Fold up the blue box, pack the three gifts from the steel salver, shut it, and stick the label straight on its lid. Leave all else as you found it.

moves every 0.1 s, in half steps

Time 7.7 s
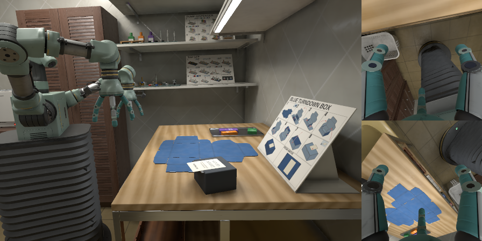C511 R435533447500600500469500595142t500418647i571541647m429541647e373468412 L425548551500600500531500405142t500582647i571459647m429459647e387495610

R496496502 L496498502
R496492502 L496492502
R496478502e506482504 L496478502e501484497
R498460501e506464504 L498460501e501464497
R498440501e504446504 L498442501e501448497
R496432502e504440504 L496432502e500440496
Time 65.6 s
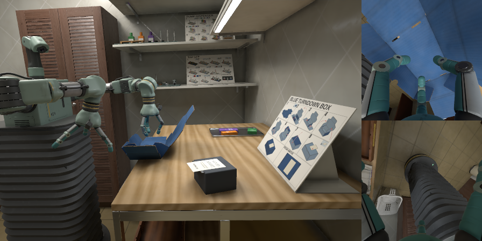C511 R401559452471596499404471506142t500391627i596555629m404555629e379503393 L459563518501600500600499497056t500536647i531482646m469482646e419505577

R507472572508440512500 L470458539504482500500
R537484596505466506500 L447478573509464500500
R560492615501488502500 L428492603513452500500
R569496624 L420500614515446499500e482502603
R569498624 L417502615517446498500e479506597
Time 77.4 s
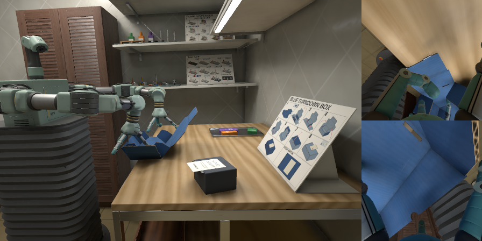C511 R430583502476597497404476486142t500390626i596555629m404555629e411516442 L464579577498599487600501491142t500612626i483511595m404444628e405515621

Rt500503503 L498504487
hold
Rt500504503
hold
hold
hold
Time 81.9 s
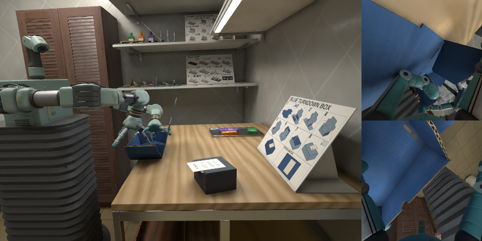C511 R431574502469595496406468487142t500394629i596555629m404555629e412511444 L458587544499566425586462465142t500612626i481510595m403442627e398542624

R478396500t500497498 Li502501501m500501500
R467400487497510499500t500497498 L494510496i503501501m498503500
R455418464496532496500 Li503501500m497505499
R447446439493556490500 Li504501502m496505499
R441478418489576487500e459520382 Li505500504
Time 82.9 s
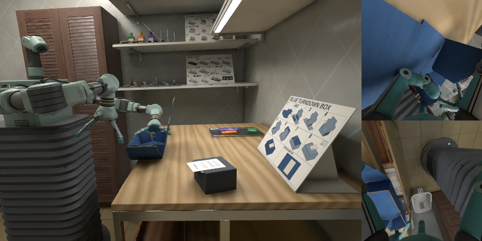C511 R411560477485599505425486565142t500391627i596555629m404555629e397508411 L457587544499566425586462465142t500612626i483511594m401447627e398542624

R439520405486596485500
R443520403486596485500
R447522399487592484500
R466530392488572486500
R495540386
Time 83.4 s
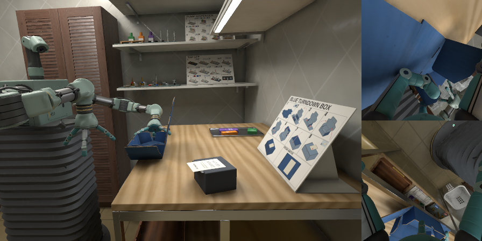C511 R402565456499600502477498597142t500391627i596555629m404555629e379514392 L457587544499566425586462465142t500612626i483511594m401447627e398542624

R523548386496510496500
R540552384497492499500
R549552388499482498500
R556550394499482498500
R565540416499482498500
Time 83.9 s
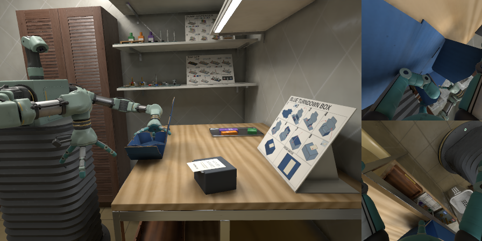C511 R411576433500600501472499596142t500391627i596555629m404555629e363517382 L457587544499566425586462465142t500612626i483511594m401447627e398542624

R575530449500486500500
R582516481
R585508500498494501500
R571504507497496499500
R543500505
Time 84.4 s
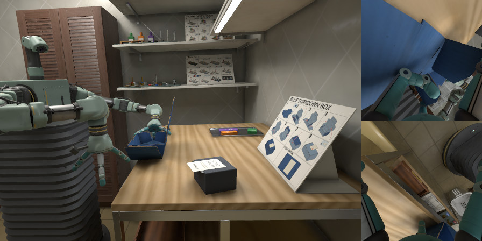C511 R427579429499600500466499594142t500391627i596555629m404555629e370518386 L457587544499566425586462465142t500612626i483511594m401447627e398542624

R518498504499498498500
hold
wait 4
R501500502
hold
hold
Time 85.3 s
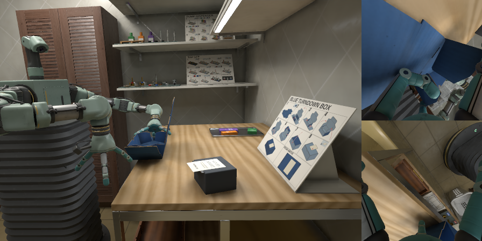C511 R428580430500600500465500594142t500391627i596555629m404555629e372518387 L457587544499566425586462465142t500612626i483511594m401447627e398542624

hold
hold
R517470516504500498500t500508507i491495506m509495506
R537444533505502497500t500512509i488493508m512493508
R547424555509504496500t500511508m511494507
R543424568512508496500t500513510i491495506m510494508
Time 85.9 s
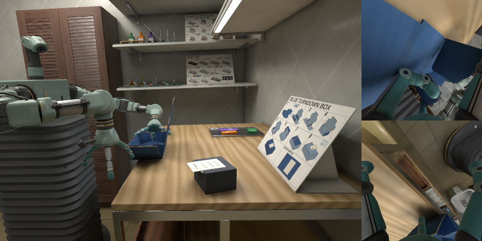C511 R432573434501600503466498594142t500401635i585549636m415549636e376516390 L457587544499566425586462465142t500612626i483511594m401447627e398542624

R537430582514512497500t500511508i489494508m510494508
R535438592519514497500t500511507m509495507
R537450596521516498500t500511506i491495507m510494507e550494542
R539462597524516499500t500509503i491495504m510495504e549502545
R544474592527516500500t500507502i490495503m510495502
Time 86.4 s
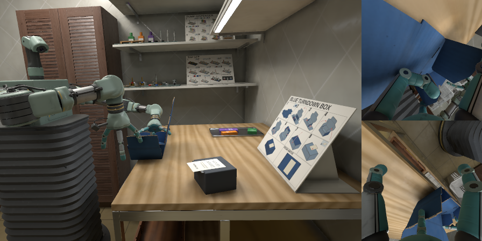C511 R440561452503599515475486596142t500418646i573542645m429541646e385513398 L457587544499566425586462465142t500612626i483511594m401447627e398542624

R546484587530516501500t500505500i490495501m510494500
R543494572534516501500t500504500i495497500m504498500
R538500559538516501500t500505500i496497500m504498500
R535508547546516502500t500503500i497498500
R531510540551516504500t500503500
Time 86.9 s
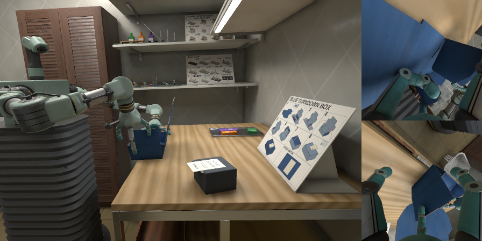C511 R449560467505592538486463592127t500426647i562536647m440534647e391520404 L457587544499566425586462465142t500612626i483511594m401447627e398542624

R528512538549514504500t500503500
R521510534545512504500t500502501i495497501m503498501
R514506524530508503500t500508502i487493502m512494502
Rt500501500i501500500m498501500
Rt500500499i504502499m495504499
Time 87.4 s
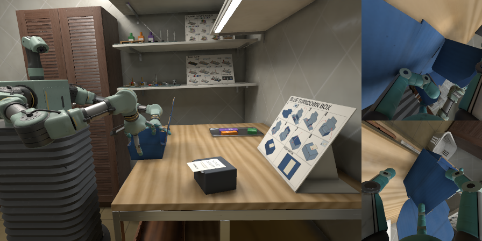C511 R453562474507579561494439579112t500433648i554531648m446531648e389530404 L458587544499566425586462465142t500612626i483511594m401447627e398542624

Rm491506498
hold
Rm495504498
Lt500491508i498499502m511502509
Rm498503499 Lt500489510i498498503
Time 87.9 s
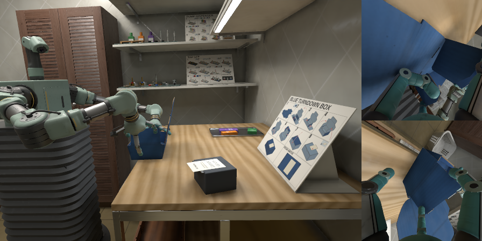C511 R453562474507579562494439579125t500430647i560535646m437536646e389531404 L458587544499566425586462465142t500611627i483511594m402447628e398542624

Li497497504m510503508
Lt499497503i499497505m503503503
Rm501501500 Lt499500500i502497505m500503501
Lt499500500i505498503m499502500
Lt499499500i506499502m499502500
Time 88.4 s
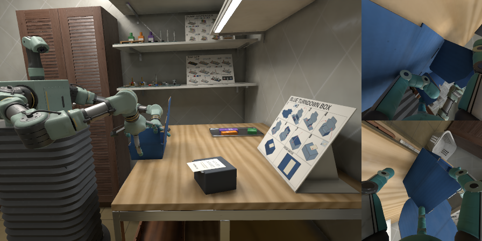C511 R454562474507579561494439579125t500430646i560535646m437536646e389531404 L458587544499566425586462465139t500605633i480510595m408448633e398542624

Rm502500500
hold
hold
Rm502500501 Lt500478511m505502504
Lt500483511m511505508
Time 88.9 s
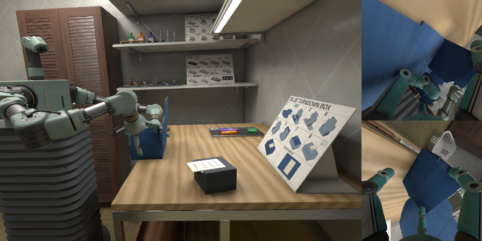C511 R454562474507579561494439579124t500430646i560535646m439536646e389531404 L458587544499566425586462465132t500596638i482510594m409448633e398542624

Lt500487508m510505508
Rm502499501 Lt499500500i504499505m507507506
Lt499500500m502504503
Lt499501500i503498505m500503501
Lt499500500m499501500
Rm501500500
hold
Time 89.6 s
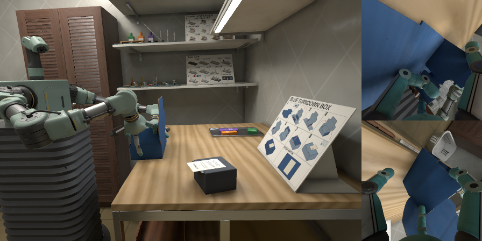C511 R454562474507579562494439579123t500430647i560535646m440535647e389531404 L458587544499566425586462465129t500596638i482510595m413450637e398542624

hold
R504498516508500498500t500508500i492496500m506496500 Lt500495503
R509500531515500499500t500512500i489494500m509494500 Lt500491505
R510504542520500499500t500511500i489494500m510495500 Lt500491505i502499504
R509506545518500500500t500507500i499500500m510495500
R509506540512502501500t500504500m510495500 Lt500493503m501502502
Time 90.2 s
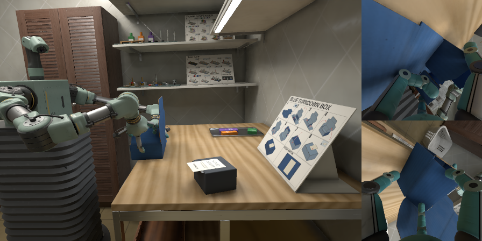C511 R455562479507573568494432573103t500442647i556528646m450529647e390534406 L458587543499566424586462466128t500594640i482510595m412450636e398542624

R507506541504502500500t500504500m510495500 Lt500494503i503499503
R504508540496504500500t500506500m510494500
R504510538487504500500t500507500i496503501m510494500
R502512535478504500500t500507500m510494500
R503514528473504500500t500506500i496503501m511494500
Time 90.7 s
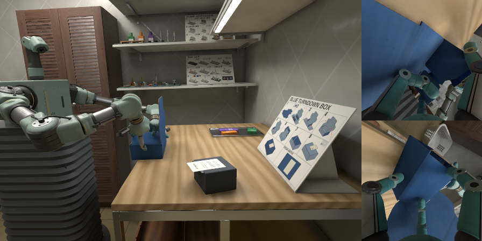C511 R456564486507575566495434575088t500451647i559529646m464520647e393535411 L458587544499565424586462466128t500594640i482510595m412449636e398542624

R500514522466504499500t500509500i496503501m505498500
R500516513462506499500t500511500m505497500
R499516507457506499500t500512500i498501501
R498516505455506500500t500504499i489495501m508495497
R498518505455504500500t500501499i488493501m508494497
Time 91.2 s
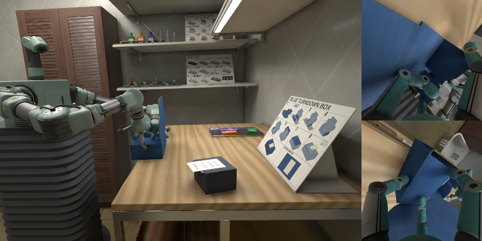C511 R456568488509589544497456590076t500461647i558533647m472517647e399528416 L458587544499565424586462466128t500594640i482510595m412449636e398542624

R497518504458504501500t500503499i485491501m509494498
R500514500469504500500t500504499i488494500
Rt500506499i492495500m505497499
Rt500507499i494496499m506496498
Rt500508499i493496500m508494498
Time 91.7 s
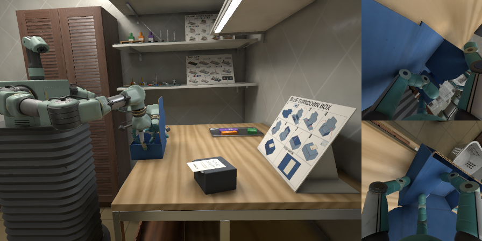C511 R456570488509596526499474597056t500465645i544525647m481512644e403522422 L458587544499565424586462466128t500594640i482510595m412449636e398542624

Rt500508499i492495499m508494498
Rt500510498i492495499m509493497
Rt500511498i492495499m510493497
Rt500513497i492495498m510492496
Rt500514496i492496498m510492495
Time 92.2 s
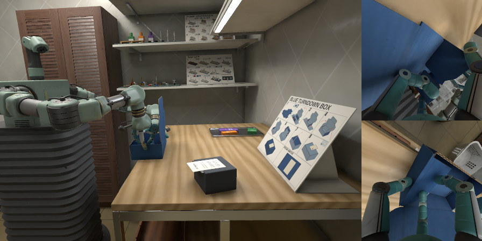C511 R456570488510596526499474597038t500469646i532518645m490509643e403522421 L458587544499565424586462466128t500594640i482510595m412449636e398542624

Rt500516495i492496498m510491495
Rt500517495i494496498m509491495
Rt500515496i498498500m505493497
Rt500511497i504502501m500496500
R496500506t500509497i507504502m498497501
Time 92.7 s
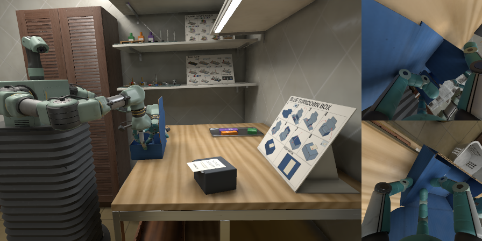C511 R456570487509596526500474597028t500471647i526515644m496507641e403522421 L458586544499565424586462466128t500594640i482510595m412449636e398542624

R496506504491500500500t500507498i505503502m494500503
R496514504482500500500t500501499i502501502m484506505
R496522504478500500500t500497500i499500501m477510505
R499530503479500502500t500496500i498499501m476510505
R503532501483502502500t500496500m480507502
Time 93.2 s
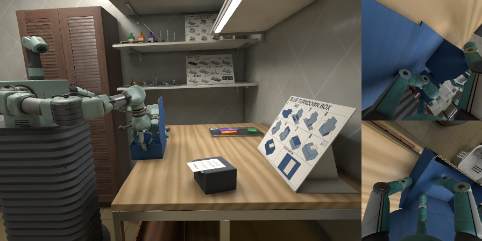C511 R456573488509598516500484599046t500468646i529518646m478515646e405520425 L458586544499565424586462466128t500594640i482510595m412449637e398542624

R505530497487502500500m492503501
R507528496488502499500t500499500i500497501m498500500
R507528496490500498500t500501500m502499500
R508526498493500499500i499496500
R508524498493500499500i499496500
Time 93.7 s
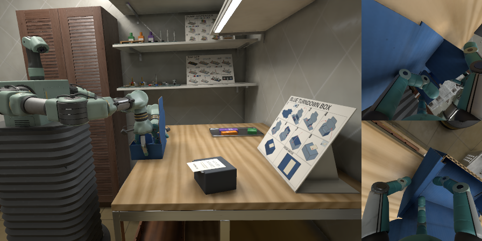C511 R457579487509599508501492600052t500467646i529518647m470517646e407521428 L458586544499565424586462466128t500594640i482510595m412449637e398542624

R508522498i499496500
R508520498496500500500
R507514496
hold
Ri499497499
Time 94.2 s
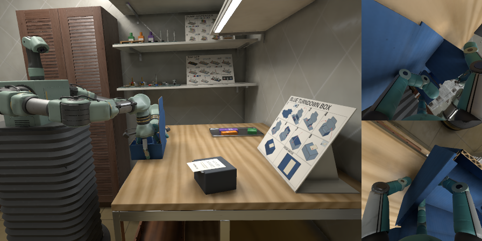C511 R459583487509599505501495600051t500467646i529516647m471517646e407522431 L458586544499565424586462466128t500594640i482510595m412449637e398542624

hold
hold
R503498492t500507500i492495499m506497500
R508496485t500511500i489494499m510494500
R512494479t500511500i489494500m510494500
R513492478t500511500i488492499m499500500
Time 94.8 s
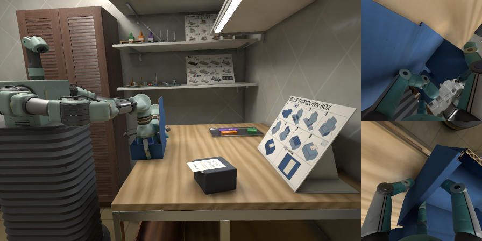C511 R460583486509599506501494600040t500475647i525517648m476516648e407522430 L458586543499565424586462466128t500594640i482510595m412450637e398542624

R510494479t500505498i491492496m508493497
Rt500517491i475483485m524483486 Lm503502503
Rt500527482i463475470m538475472 Lm505502504
Rt500531480i464474468m537474469 Lt500497501m504502503
Rt500532480i474477475m527477475 Lm505503504
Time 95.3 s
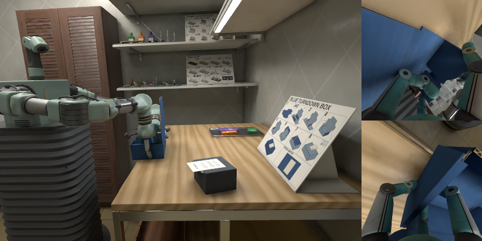C511 R461582483509599505501495600006t500483643i505506638m495506638e407522429 L458587543499566425586462466125t500592641i482510595m414451639e398542624

Rt500527483i479485483m521485482 Lm504503503
Rt500525485m521486483 Lm502503502
hold
hold
hold
Rt500524484i481487484m520487483 Lt500503500i500499500m495497496
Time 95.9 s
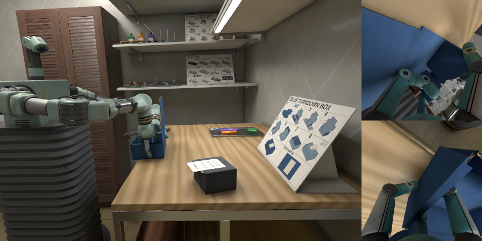C511 R462582483509599505501495600003t500485644i505504639m495505639e407522430 L458587543498566424586462465124t500592640i482510595m415451639e398542624

Lt500510494i500499500m492495493
Lt500514491i500500501m491495492
Rt500526483i479487482m521486481 Lt500514490i501500502m491495491
Lm493496492
Rm522486481 Lt500506495m496498496
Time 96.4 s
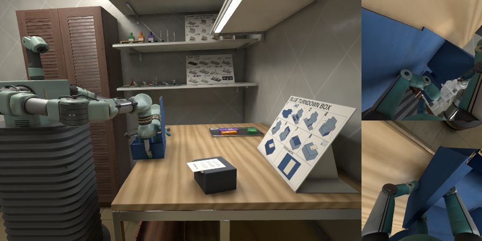C511 R462582483509599505501495600003t500485644i505504639m495505639e407522430 L458587544499566425586462465142t500609630i481511593m406446631e398542624

Lt500506495i501499502
hold
Lt500504496
Ri479486481 Lt500504496
Lt500502498
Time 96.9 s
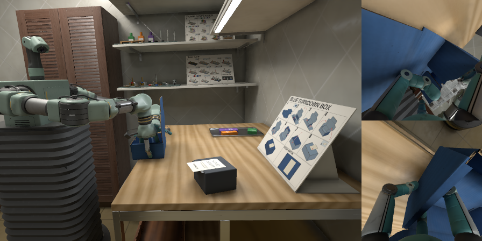C511 R462582483509599505501495600003t500485644i505504639m495505639e407522430 L458587544499566425586462465142t500617623i481511593m403445628e398542624

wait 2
Rt500524485i481487484m520487483 L496502515516500501500
Rt500521487i484489487m517489486 L496496533534500501500
Rt500519489i486490490m515490489 L493488553551500499500
Rt500517490i488491491m513491490 L483476564559498497500
Rt500516491i489492492m512491491 L452466569560498499500
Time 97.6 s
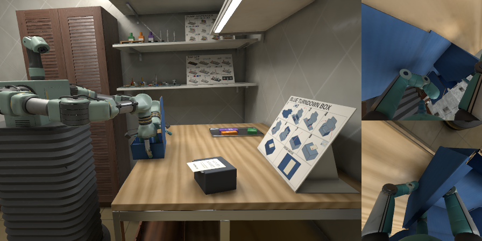C511 R462582484509599505501495600003t500485644i505505639m495505640e407522430 L457587551499581441586471458142t500617623i482510594m403445628e400534626

Rt500515492i490492493m511492492 L421454566557498498500m498499498
Ri491493493m510492492 L409428546554500500500m497498497
Rt500514492i491493494m509493493 L413402519551500499500m497498496
R490498498500504500500t500516492i490492494m511492493 L426380495549498500500
R483498497500508500500i490493494m510492493 L434376475547490501500m497498496
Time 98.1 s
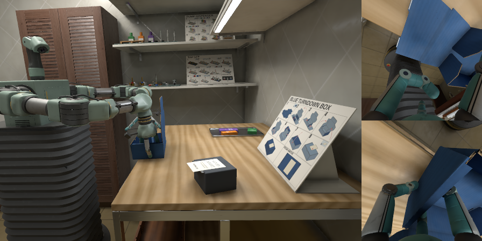C511 R461582484509599505501495600004t500484644i505505640m494505640e407522429 L442573560500597475586487451142t500617623i482510595m402444627e399515631

R474498497500512500500t500516493 L442400451538464505500
R472496498500512500500t500515493i491493495m509493494 L445434431528434506500
Rt500513494i494494496m507494496 L452468417517410507500m496498496
Rt500510495i497496498m504496498 L454486413512400505500t500499500m497498496
R496498500502502499500t500507497i500498500m501497500 L458494411509396504500m498499498e548522413
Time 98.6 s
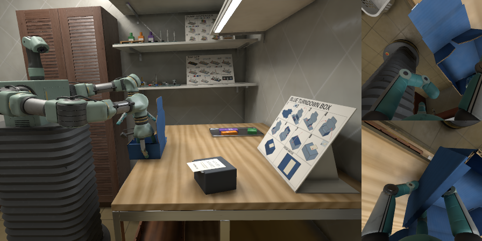C511 R458582483509599504507495600005t500485645i505505641m494506641e406522427 L431560548502600495599498490142t500617623i482510595m400442624e407504617

Rt500505498i503500502m498499501 L458496411508396503500t500499501m502501502e545524411
Rt500503499i505501503m496500502 L457498410508396503500t500498501
R496498500500500500500t500502499i506501502m494501502 L457498410508396503500m500500499
Rt500501499i505501502m494501502 L458496411506396504500t500498501
Rt500499500i504502502m494501503 L459496413506394504500t500498501m496498496
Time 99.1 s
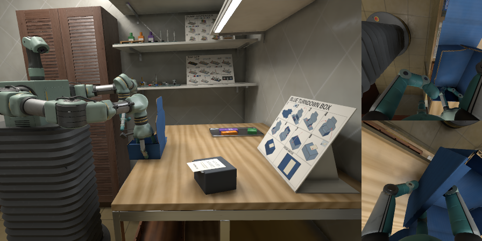C511 R457582483509599505508494600012t500484646i511507644m490508643e406523427 L423559530500600502581499559142t500613625i482510595m403444628e416508598

Rt500500501i501500501m498500502 L457496414506394504500m496498496
Rt500504499i499498500m501498500 L460498420506400504500m496498495
Rt500505498i498498499 L470498441505428502500m499499498
Rt500504498 Lm499499498
R498496501t500502499i500499500m500499500 Lm497498497
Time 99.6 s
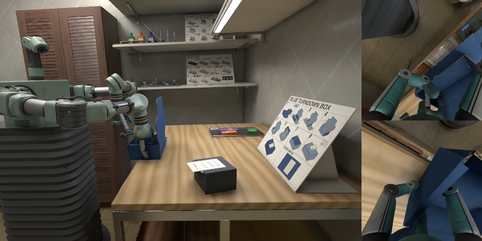C511 R457582483509599505508494600013t500485646i512507645m488508645e406523427 L417559516496600505533496594142t500611626i482510595m402444627e419513582

Rt500501500i501500501m499499500
Lm497498496
Rt500501500i501500501m499500501 Lm502501502
Ri502500501m499500501
hold
Rt500501500m499499500 L495496503
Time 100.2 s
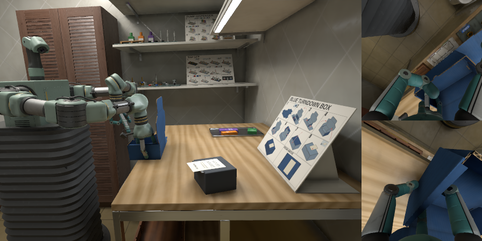C511 R457582483509599505508494600016t500484646i513508646m487509646e406522427 L417559516496600505532496595142t500611626i482510595m402443626e419513581

Ri501500500
hold
Rm499500500
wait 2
L511514481500502500500
L526530462500506500500
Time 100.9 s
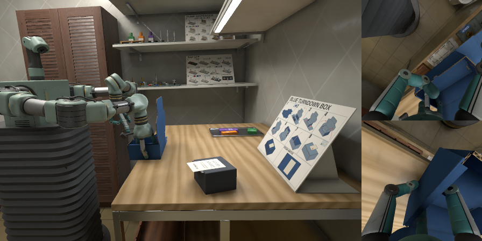C511 R457582483509599505508494600017t500484647i514508646m486509646e406522427 L416559516496600505533496594142t500611626i482510595m402443626e419513581

L536538451
R497498499 L538534456500504500500
L536530464
Rm499499500 L530528474
R496496502 L518528487
